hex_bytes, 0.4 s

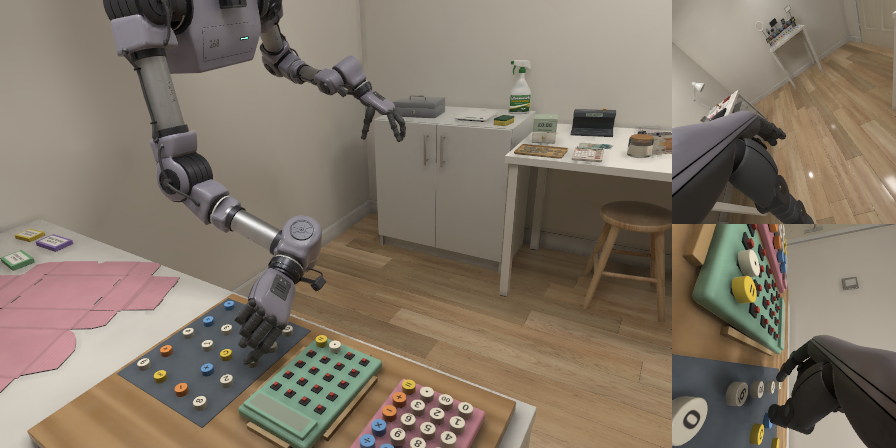R -196 527 656, -69 67 -27, 23 -15 -96, 18, tips 15 23 124, 22 69 126, 5 43 74, -11 40 65, -27 38 59. L 112 386 1453, 0 100 0, -92 0 40, 96, tips 15 12 123, 26 -105 124, 5 -106 125, -16 -106 122, -40 -102 103. Base. Camera 588, -3 42 91, 100 8 0

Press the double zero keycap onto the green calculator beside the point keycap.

7A97FD7B28A9B6A800CFB800800800800800800800800800800800800800800800800800800800800800000800800800800800800800800800800800800800800800800800800
